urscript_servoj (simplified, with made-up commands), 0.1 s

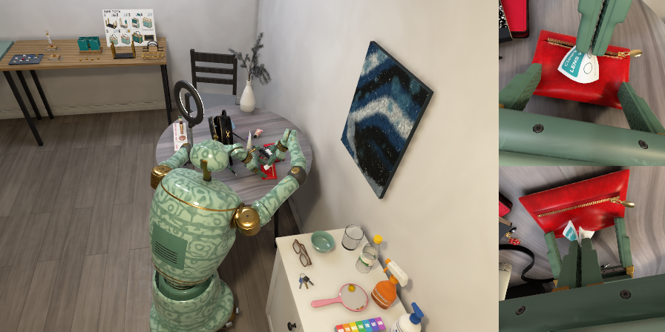R joints 133 21 -104 59 -81 107 59, 671 -96 69, -24 38 -89, -84 -55 0, 2. L joints 101 21 -73 101 -139 66 4, 654 -75 20, 41 -64 -65, -84 -54 0, 93. Torso joints 47. Base. Camera -612 -643 1306, 65 34 -68, 51 -86 5
right: servoj([2.3227, 0.3601, -1.8212, 1.0366, -1.4063, 1.8732, 1.0365])
right: rq_move(249)
left: servoj([1.7599, 0.3598, -1.2689, 1.7600, -2.4182, 1.1606, 0.0641])
left: rq_move(38)
set_torso([0.047])
set_base([0.000, 0.000, 0.0000])

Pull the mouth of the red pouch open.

right: servoj([2.2775, 0.3643, -1.7945, 0.9384, -1.3457, 1.9447, 0.9257])
right: rq_move(255)
left: servoj([1.7978, 0.3512, -1.2718, 1.7563, -2.4067, 1.2019, 0.0587])
left: rq_move(35)
set_base([0.000, 0.000, 0.0001])
